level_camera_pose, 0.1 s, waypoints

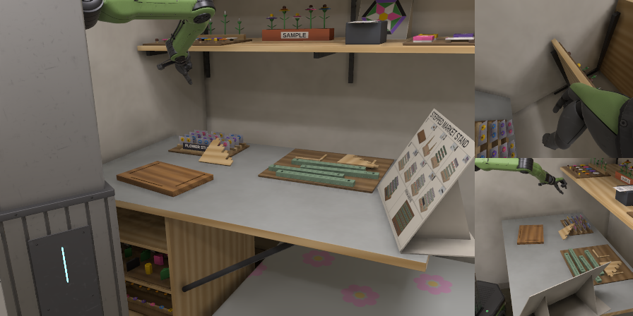R -203 236 1832, 29 82 49, -31 -40 86, 30, tips 15 16 124, 15 78 125, 6 43 74, -10 41 66. Base. Camera 559, -1 30 95, 100 3 0
R449559708529582549469460586030t500500500i500500500m500500500r500500500 B500500500

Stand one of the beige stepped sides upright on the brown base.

R448559708528583548467461586030m500500499r500500499
